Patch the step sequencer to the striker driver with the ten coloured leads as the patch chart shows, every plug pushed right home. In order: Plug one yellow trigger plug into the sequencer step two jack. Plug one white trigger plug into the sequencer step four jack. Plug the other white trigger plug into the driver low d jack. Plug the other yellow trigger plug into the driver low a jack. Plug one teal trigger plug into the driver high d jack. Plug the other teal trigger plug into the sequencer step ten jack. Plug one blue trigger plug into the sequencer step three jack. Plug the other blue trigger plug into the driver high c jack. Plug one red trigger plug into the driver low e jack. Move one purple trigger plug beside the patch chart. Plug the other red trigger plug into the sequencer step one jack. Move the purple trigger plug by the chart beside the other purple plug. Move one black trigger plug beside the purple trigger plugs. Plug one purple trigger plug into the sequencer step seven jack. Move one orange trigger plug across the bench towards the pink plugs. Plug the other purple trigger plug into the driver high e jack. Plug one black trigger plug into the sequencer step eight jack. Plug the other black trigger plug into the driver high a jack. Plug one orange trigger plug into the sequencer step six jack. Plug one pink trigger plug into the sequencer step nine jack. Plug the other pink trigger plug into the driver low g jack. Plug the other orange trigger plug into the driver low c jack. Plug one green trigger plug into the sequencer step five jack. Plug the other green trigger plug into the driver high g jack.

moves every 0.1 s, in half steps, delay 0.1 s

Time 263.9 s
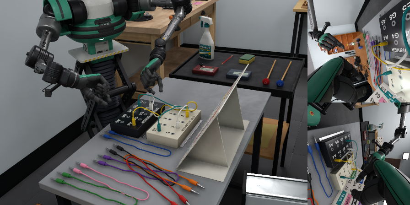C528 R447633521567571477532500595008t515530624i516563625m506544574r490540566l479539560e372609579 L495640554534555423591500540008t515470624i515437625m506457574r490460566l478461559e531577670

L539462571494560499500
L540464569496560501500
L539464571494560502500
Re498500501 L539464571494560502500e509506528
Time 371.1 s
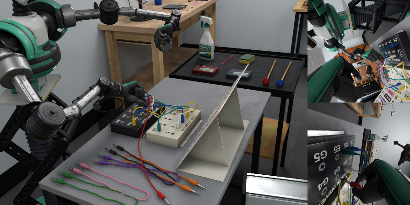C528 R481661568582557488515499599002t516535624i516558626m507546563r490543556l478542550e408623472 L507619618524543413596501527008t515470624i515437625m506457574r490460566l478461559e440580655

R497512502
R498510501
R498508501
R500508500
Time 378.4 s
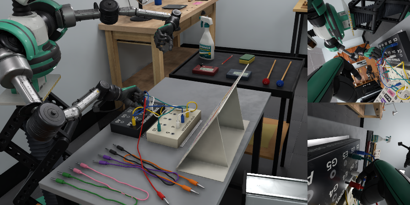C528 R478666569579560488515500599005t515533624i516561625m506544570r490540562l479539555e407624472 L507619618524543413596501527008t515470624i515437625m506457574r490460566l478461559e440580655

Rt501506498i501494498m500500501r500500501
Rt503521492i504480492m500500497r500500498l500500498
Rt504533484i506468483r500500497
Rt505536481i506465480m500500497r500500497l501500497
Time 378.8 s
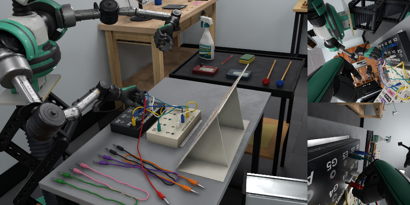C528 R478666569579560488515500599001t515534624i517558625m506543574r490540566l479539559e407624472 L507619618524543413596501527008t515470624i515437625m506457574r490460566l478461559e440580655

Ri505464479m500500497r500500497l501501497
Rm500500497r500500497
Rt505534482m500500497r500500497l501501498
Rm500500497r500500497l500500498
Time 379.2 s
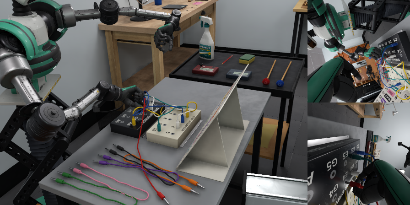C528 R478667569579560488515500599000t515536623i516558625m506543569r490540562l479540555e407624472 L507619618524543413596501527008t515470624i515437625m506457574r490460566l478461559e440580655

R500502500
R502506499m500500497r500501497l500500498
R500512500
R500518500m500500497l500501498
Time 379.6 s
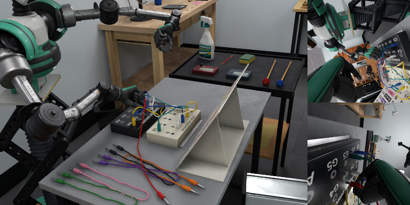C528 R479667569579560488515500599000t514537623i516558625m506544566r490540558l478540553e407624473 L507619618524543413596501527008t515470624i515437625m506457574r490460566l478461559e440580655

R502520499
R501526497m500501498r500501499
R501530497
R502530499
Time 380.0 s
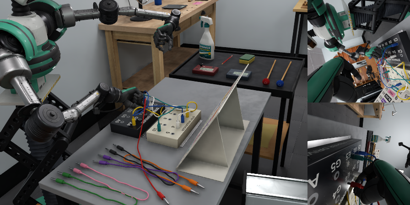C528 R478669569580559489515499599000t513537623i516558625m506544563r490542557l478541551e406626473 L506619618524543413596501527008t515470624i515437625m506457574r490460566l478461559e440580655

R503526498t508534482r500501499
hold
hold
hold
hold
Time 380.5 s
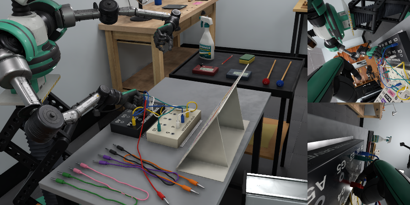C528 R478671569580559489515499599000t513536623i516558625m506545563r490542556l478541551e406626473 L506619618524543413596501527008t515470624i515437625m506457574r490460566l478461559e440580655

hold
R502516499
hold
R502518499
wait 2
R500508500t503519493i503481492
R498500501t501500500i500499500
Rt500499500i500501500
R498500501t500499500i500501500
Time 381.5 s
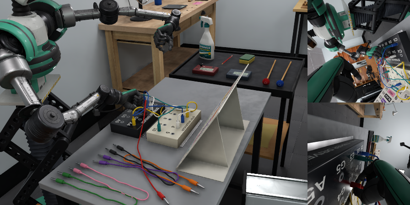C528 R478671569579560488515499599002t513535624i516558625m506545563r490542556l478541551e406626474 L507619618524543413596501527008t515470624i515437625m506457574r490460566l478461559e440580655

R494492502498500501500t500499499i500502499
R485480503t500498500i500502500
R476460504i499503500
R472442505t501498500i500501500m500500502r500499501l500499501
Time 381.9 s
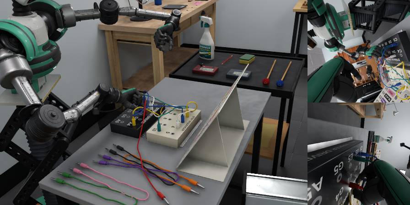C528 R477669569579560488515500599005t513532623i516561625m506545563r490542556l478541551e406626473 L507619618524543413596501527008t515470624i515437625m506457574r490460566l478461559e440580655

R473422496499502503500i500501500m500498504r500497503l501498503
R475412485500502507500t502499500m500499507r500498506l501498505e514460474
R473420458503502515500t501499501m500500504e504442453
R470440431503502522500m500500503
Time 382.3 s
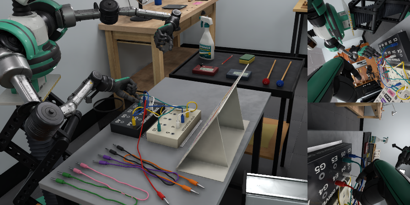C528 R471654569577562487516500599007t514531623i516563625m507543567r490540559l479539554e408621470 L507619618524543413596501527008t515470624i515437625m506457574r490460566l478461559e440580655

R466474412504504527500t501500501m500500502r500500502l500500502
R463498404504504527500r500500502
R463518399503504525500m500500502r500500502l500500502
R462526398504504524500m500500502r500500502l500500502
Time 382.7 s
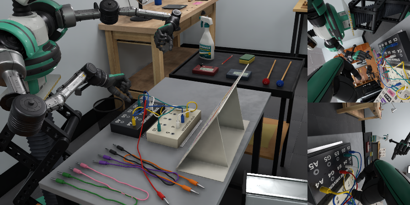C528 R464648552566574488517500598008t515530625i516563625m507543570r490540563l479539557e400607455 L507619618524543413596501527008t515470624i515437625m506457574r490460566l478461559e440580655

R462530398504504524500m500500502r500500502
R462532398504504524500m500500502r500500502
R463532399504504524500m500500502
R463532399504504524500
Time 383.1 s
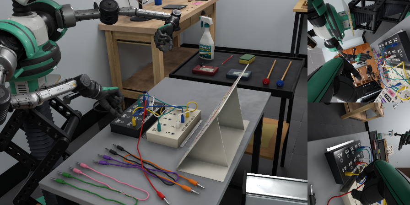C528 R455654532553584489519501598008t515530625i516563625m507543572r490540565l478539559e382591445 L507619618524543413596501527008t515470624i515437625m506457574r490460566l478461559e440580655

R462532398504504524500
R463534399504504524500
R465538403504504524500
R468540411504504524500
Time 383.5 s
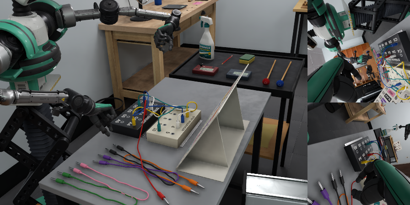C528 R446661511538592491522501598008t515530625i516563625m507543574r490540566l478539559e369578443 L507619618524543413596501527008t515470624i515437625m506457574r490460566l478461559e440580655

R473534429505502521500
R482524452503502515500
R491512477
R497504492
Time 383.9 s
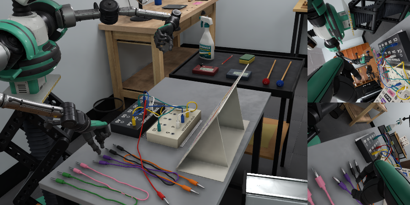C528 R440668496525597493524501597008t515530625i516563625m507543574r490540566l478539559e365574443 L507619618524543413596501527008t515470624i515437625m506457574r490460566l478461559e440580655

R499500498501500502500
R500500500
hold
R501502502
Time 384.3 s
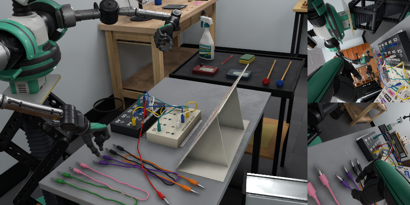C528 R440669495524597493524501597008t515530625i516563625m507543574r490540566l478539559e365574443 L507619618524543413596501527008t515470624i515437625m506457574r490460566l478461559e440580655

R502512503
R503524508
R505536511501500497500
R507542514
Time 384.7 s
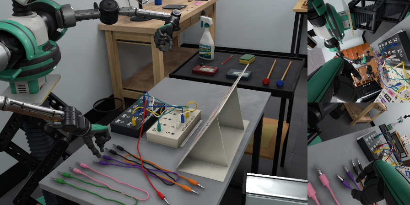C528 R440672496523597493524501597008t515530625i516563625m507543574r490540566l478539559e366576443 L507619618524543413596501527008t515470624i515437625m506457574r490460566l478461559e440580655

R506542508
R503534505
R500530500
R498526501
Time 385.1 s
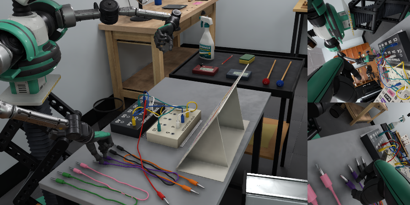C528 R442681498524597494524500597008t515530625i516563625m507543574r490540566l478539559e371582443 L507619618524543413596501527008t515470624i515437625m506457574r490460566l478461559e440580655

R498520501
R498512501
Ri499501500
hold
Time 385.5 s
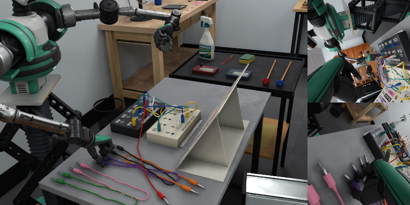C528 R442684498525597494524500597008t515530625i516562625m507543574r490540566l478539559e372583443 L507619618524543413596501527008t515470624i515437625m506457574r490460566l478461559e440580655

hold
Rt501504500i500499501
Rt500506500i500497501
Ri500496500
Rt500506500i501494500
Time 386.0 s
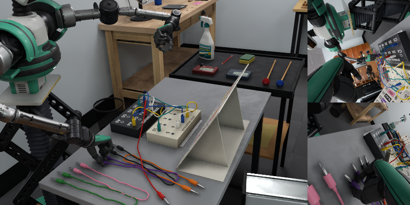C528 R441684498525597494524500597003t515534625i515561626m507543574r490540566l478539559e372583443 L507619618524543413596501527008t515470624i515437625m506457574r490460566l478461559e440580655

Rt501503499i501496499
Rt501508497i501491497m500501499r500500498l501500499
Rt502514495i502486495m500500497r500500497l501500497
Rt502515495i503485495
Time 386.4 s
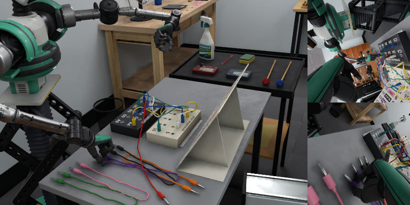C528 R442684499525597494524500597001t515536624i516560626m507544573r490540565l479539559e372583443 L507619618524543413596501527008t515470624i515437625m506457574r490460566l478461559e440580655

Rm500500497r500500497
Rm500500497r500500497l501500498
Ri502485494m500500497l501501498
Rm500500497r500500497l500501498
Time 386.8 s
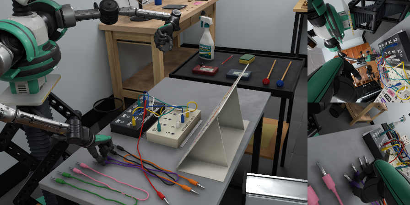C528 R442684499525597494524500597000t515537624i516560626m507544569r491540561l479539555e372583443 L507619618524543413596501527008t515470624i515437625m506457574r490460566l478461559e440580655

Rm500500497r500500497l500500498
hold
Rm500500497r499501498l500501498
hold
hold
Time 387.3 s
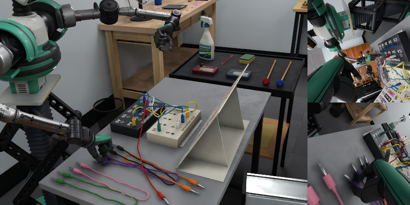C528 R442684499525597494524500597000t515536624i516560625m507544565r490541558l479541552e372583443 L507619618524543413596501527008t515470624i515437625m506457574r490460566l478461559e440580655

R499504498m500501498r500501499l500501499
R498500501
R498496501
R500488500r500501499
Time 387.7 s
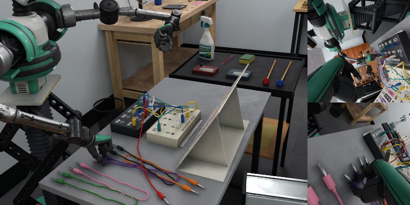C528 R442684499525597494524500597001t515536624i516559625m507545563r490541557l478541551e372583443 L507619618524543413596501527008t515470624i515437625m506457574r490460566l478461559e440580655

R500476500t501509497i502489497
R501466502500502500500t501505498i501493498r500502499
R506454501500506500500m500500501r500501500
R510446500500508500500t501506498r500500501l500500501
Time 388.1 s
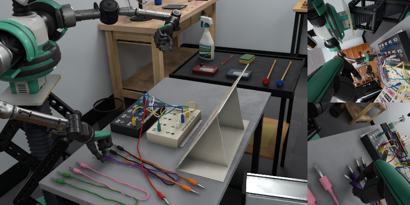C528 R442678499525597493525500597002t515535624i516559625m507545563r490543556l478542551e370581443 L507619618524543413596501527008t515470624i515437625m506457574r490460566l478461559e440580655

R510442500500510500500t501507498m499500502
R511442502500510500500
R514444500500512500500
R522446497500514500500
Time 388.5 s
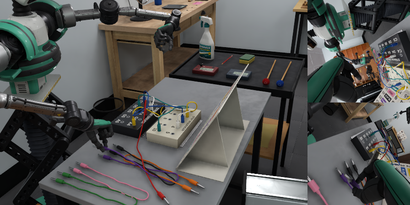C528 R444666499524597492532500595002t515535624i516559625m506545565r490542557l478542552e367575443 L507619618524543413596501527008t515470624i515437625m506457574r490460566l478461559e440580655

R538456488500522500500
R554464480500528500500
R567472474500534500500
R572476470499538498500
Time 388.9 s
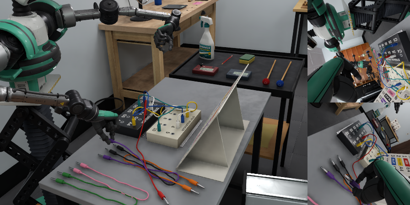C528 R454657495522597487550500587002t515535624i516559625m506545565r490542557l478542552e367575443 L507619618524543413596501527008t515470624i515437625m506457574r490460566l478461559e440580655

R575478468499540498500t501508498r500500501
R576476470499538498500t501509498i501491498r499500500
R574476474499538498500t501511497i501490497m500500499
R569480477500538500500t501512496i502488496r500501499l500500499
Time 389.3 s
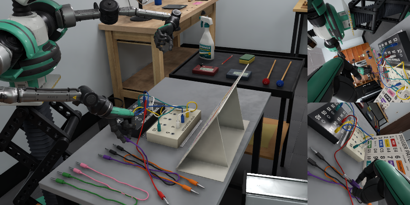C528 R468653489518597482569500572002t515536624i516559626m506545565r490542558l478542552e372579443 L507619618524543413596501527008t515470624i515437625m506457574r490460566l478461559e440580655

R564488490500538500500t501513496i502486495m500500498
R557496502499538498500t502514495i503485495r500501499e550532509
R552502513497538499500
R552502515497540499500
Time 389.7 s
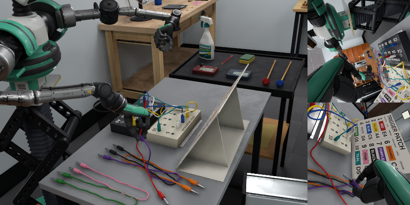C528 R481651487513597478586500550001t515536624i516559626m506545563r490543557l478542551e381586444 L507619618524543413596501527008t515470624i515437625m506457574r490460566l478461559e440580656

R550504517499540498500t502514495r500500499
R548504518499538498500
R544514521499536498500
R537526526497534499500
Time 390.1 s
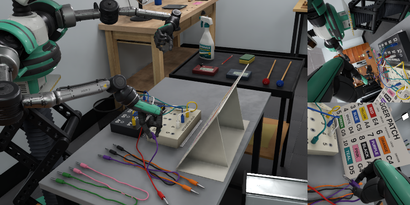C528 R492652491506597475598500521001t515536624i517559626m506545563r490543556l478542551e396595449 L507619618524543413596501527008t515470624i515437625m506457574r490460566l478461559e440580656

R527548535497530499500
R518564541499526498500
R514572539500522500500
R517568532500520500500
